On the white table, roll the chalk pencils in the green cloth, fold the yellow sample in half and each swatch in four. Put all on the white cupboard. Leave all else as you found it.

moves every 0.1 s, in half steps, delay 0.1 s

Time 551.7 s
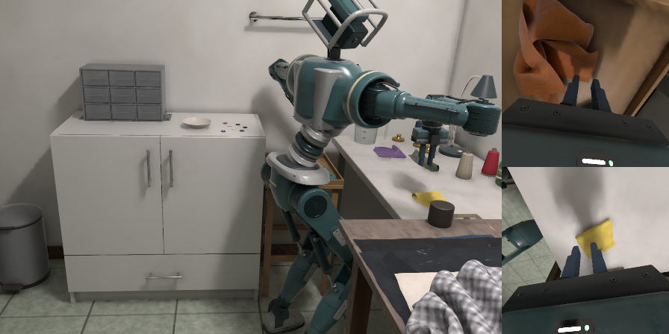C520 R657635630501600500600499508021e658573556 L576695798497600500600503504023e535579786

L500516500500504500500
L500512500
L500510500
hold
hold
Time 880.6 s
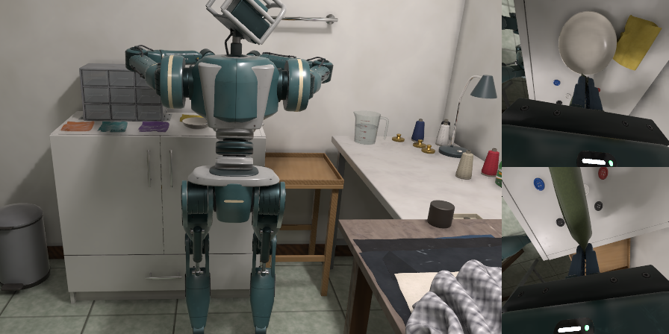C520 R504618758500599512494488599004e573570724 L454617755499599513493487599004e389563711

R501508572506500501500 L500508570508500499500
R500508570508500501500 L500508570508500501500
R500508564 L502510564506500501500
R501508556506500499500 L501510556506500501500
R500512548506500499500e480502504 L500512548506500499500
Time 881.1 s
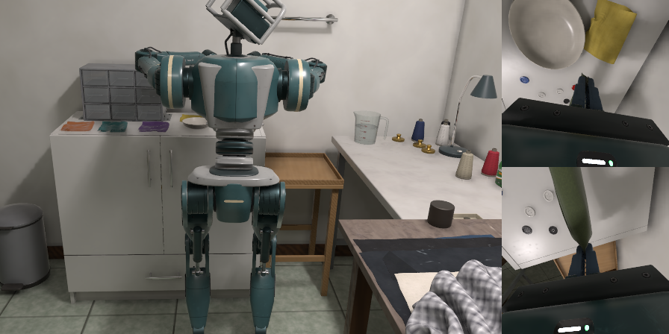C520 R504621777499599517494483598004e567572726 L454619774498598518493482598004e398565716

R499516542506500501500e484502504 L501514542506500499500
R501518538e484506504 L501520538
R500522536504500500500e482508502 L500524536504500502500
R498526534504500500500 L500526534504500502500
R500526532504500502500 L500524532504500500500
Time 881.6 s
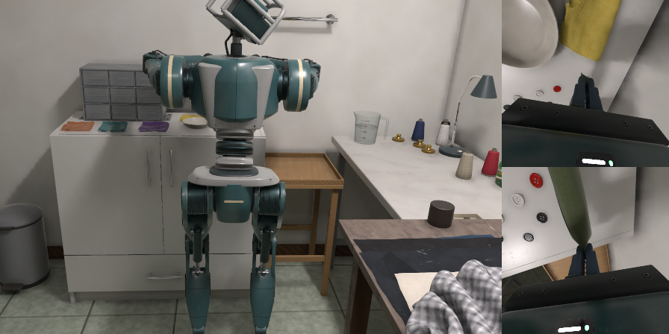C520 R504625788499598521494479598004e561573728 L454624786498598522493478597004e404569719

R499526526504500502500 L499526528504500500500
R501526524504500500500 L499528524504500500500
R498528520504498500500 L500528520504500500500
R498528516 L500526516
R500526514504500500500 L499526512504498502500
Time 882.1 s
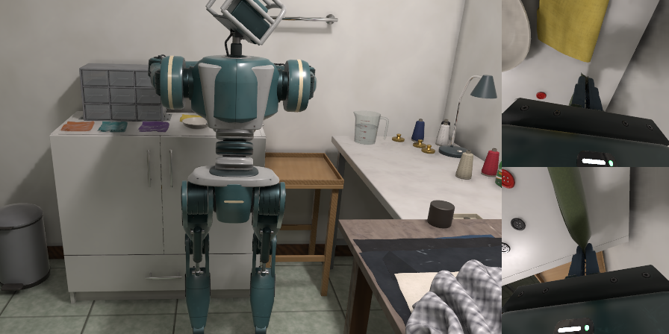C520 R504633796499597524493476597004e556577728 L454632793498597525493475597004e409573721

R499524512 L499522510
R499518508 L499518508
R499514506 L499514508
R501512506 L501512506
R498510504 L499510506
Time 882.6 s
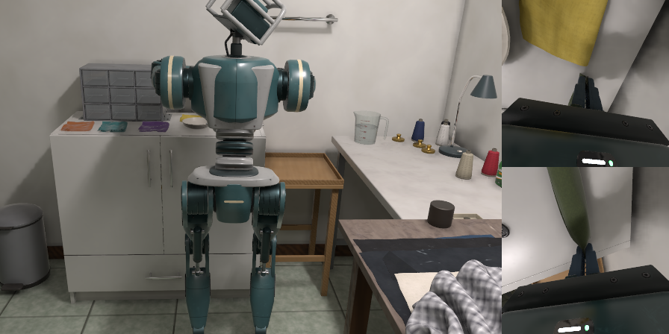C520 R504639799500597526493474596004e554580728 L454637796498596527493473596004e411576721

R498508504 L498508504
L500506502
hold
hold
hold
